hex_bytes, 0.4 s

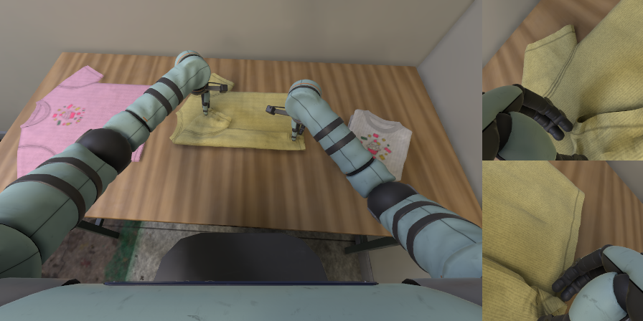R 177 574 400, -2 96 -27, 48 24 84, 27, tips 12 20 105, 18 59 105, 3 60 106. L -119 571 504, -2 96 -27, 7 -27 -96, 27, tips 13 -19 105, 17 -59 105, 3 -60 105. Base. Head 0 58. Camera 609, 0 88 47, 100 0 0

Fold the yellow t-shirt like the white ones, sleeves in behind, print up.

80C81F73373F85F7C8A098008008008008008008008008007FB7E872D8EC819834A1C800800800800800800800800800800800800800800
